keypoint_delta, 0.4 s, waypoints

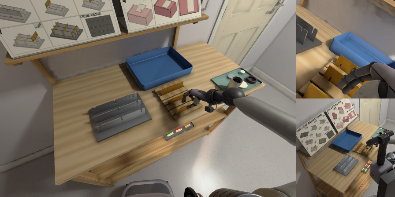R 184 504 352, -36 93 -4, -45 -14 88, 21, tips 13 23 105, 20 56 105, 5 56 105, -8 34 55. Base. Head -4 53. Camera 587, 0 80 61, 100 0 0

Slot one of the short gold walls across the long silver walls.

R501530500496499503501499495t500501500i500500500m500499500r500500500 B500500500
